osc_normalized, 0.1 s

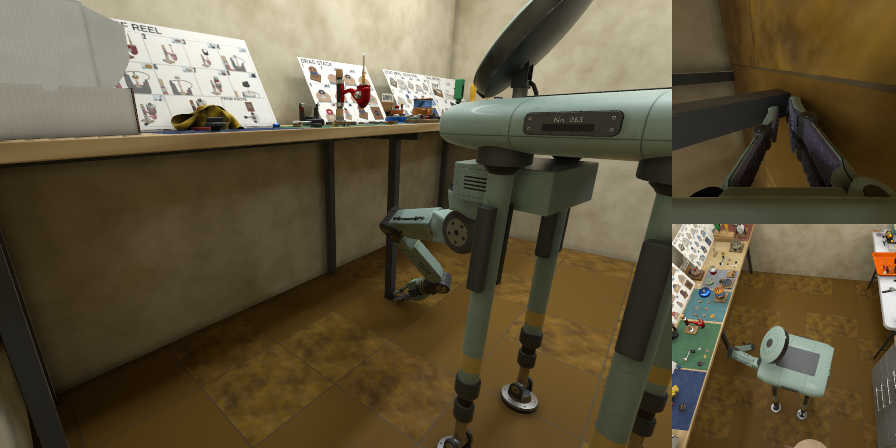R 725 -273 33, 82 15 -56, -55 -10 -83, 12. Base. Camera -223 732 802, 78 -55 -30, -58 -81 -2

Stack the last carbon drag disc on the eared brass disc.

[-0.003, -0.001, -0.007, -0.011, 0.075, 0.000, 0.80, 0.000, 0.000, 0.000]
